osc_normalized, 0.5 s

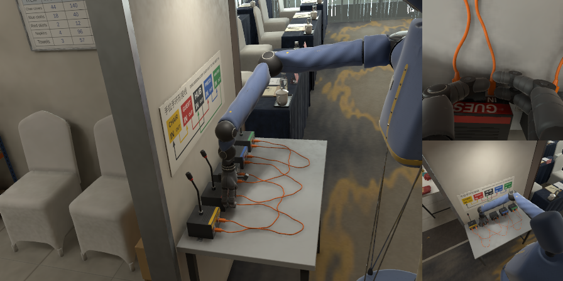R 810 71 28, 0 5 -100, 8 100 5, 5, tips 0 -16 159, 15 9 161, -15 14 160. Base. Camera 530 1491 1085, 21 -87 -45, -98 -18 -10

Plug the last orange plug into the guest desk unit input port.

[0.000, 0.000, 0.000, 0.000, 0.000, 0.000, 0.80, 0.000, -0.083, 0.036, 0.000, 0.093, 0.028, 0.000, 0.064, 0.026, 0.000, 0.000, 0.000]
